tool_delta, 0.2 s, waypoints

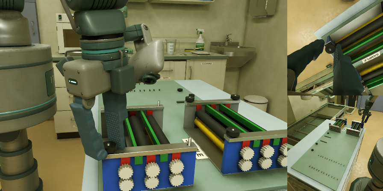R -48 185 347, 7 99 8, 60 -10 79, 30. Base. Camera 296, 0 28 96, 100 -1 0

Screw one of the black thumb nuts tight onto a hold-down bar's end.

R501500499500501496500 B500500500
